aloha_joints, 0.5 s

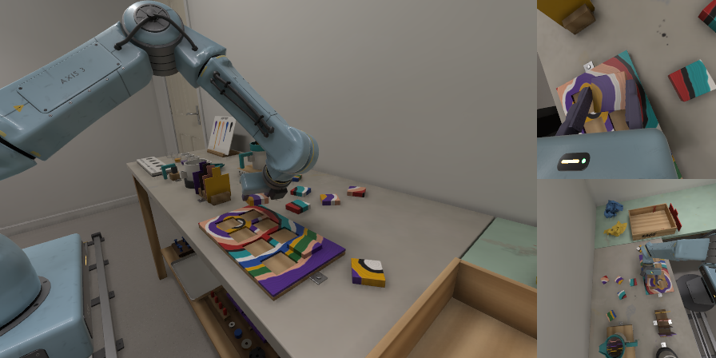R joints -10 53 -40 102 49 98 6, 587 -16 67, 13 71 -69, 96 -25 -8, 49. Torso joints 484. Camera 252 -495 302, 56 77 -32, 79 -60 -6
[-0.170, 0.927, -0.704, 1.774, 0.850, 1.716, 0.099, 0.68, 0.484]

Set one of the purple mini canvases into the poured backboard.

[-0.155, 0.964, -0.638, 1.706, 0.686, 1.752, -0.013, 0.60, 0.483]
